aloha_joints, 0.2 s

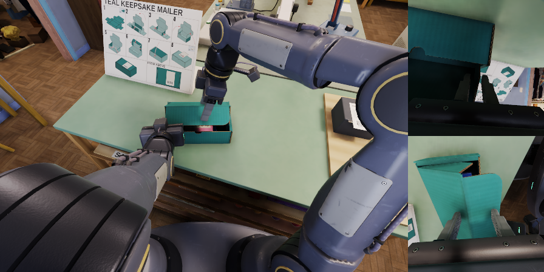R joints -31 28 -1 84 -4 73 -59, 442 -2 157, -4 24 -97, -100 -2 3, 57. L joints -93 40 -72 142 25 -28 9, 442 113 101, 91 3 -42, -6 100 -6, 20. Torso joints 453. Base. Head 0 54. Camera 44 0 577, 58 0 -81, 0 -100 0
[-1.621, 0.694, -1.261, 2.475, 0.443, -0.487, 0.153, 0.18, -0.538, 0.487, -0.023, 1.460, -0.070, 1.281, -1.037, 0.51, 0.453, 0.000, 0.000, 0.000, 0.000, 0.950]

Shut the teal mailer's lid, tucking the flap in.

[-1.689, 0.671, -1.331, 2.477, 0.450, -0.410, 0.114, 0.19, -0.538, 0.489, -0.023, 1.466, -0.069, 1.276, -1.035, 0.51, 0.453, 0.000, 0.000, 0.000, 0.001, 0.950]
